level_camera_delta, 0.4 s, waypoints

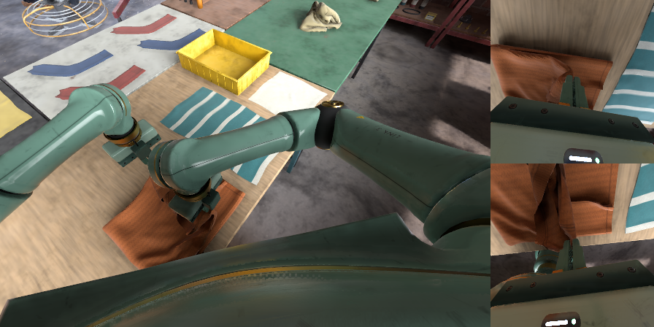R -98 459 139, 0 100 0, 50 0 87, 4. L -269 462 266, 0 100 0, 66 0 75, 2. Base. Camera 1390, 0 87 49, 100 0 0

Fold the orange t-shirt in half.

R504501499496508501503 L500500503497493503498 B500500500
